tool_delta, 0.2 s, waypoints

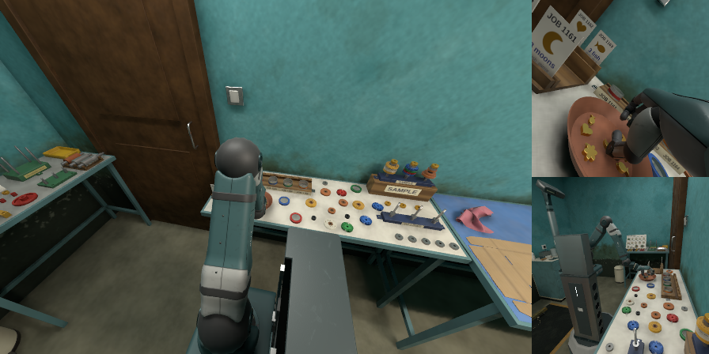R -28 677 658, 6 89 45, 12 -45 88, 12, tips 17 27 106, 17 66 108, 7 43 74. Base. Head -79 39. Camera 1497, 0 63 77, 100 0 0

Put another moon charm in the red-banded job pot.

R500502493502500501501t500500500i500500500m500500500 B500500500 E500500
